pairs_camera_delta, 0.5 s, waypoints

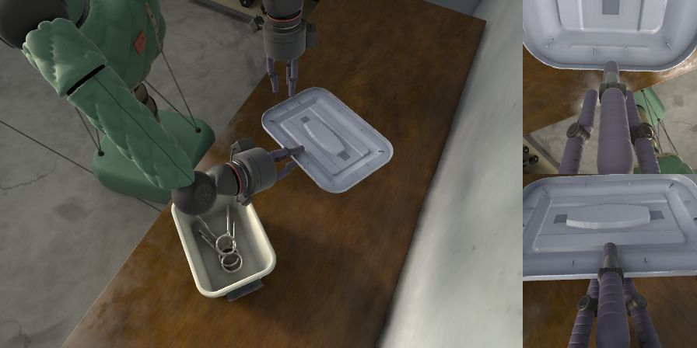R 74 -41 710, 77 -30 56, 63 24 -74, 16. L 55 -199 759, 7 61 79, -43 74 -52, 32. Camera 870, 2 -48 -88

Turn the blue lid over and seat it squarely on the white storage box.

R: position x=+0 y=+0 z=-1 rotation rx=+32.1 ry=-11.9 rz=+22.9 grip=-16 | L: position x=-55 y=-49 z=-41 rotation rx=+5.1 ry=+7.4 rz=+16.1
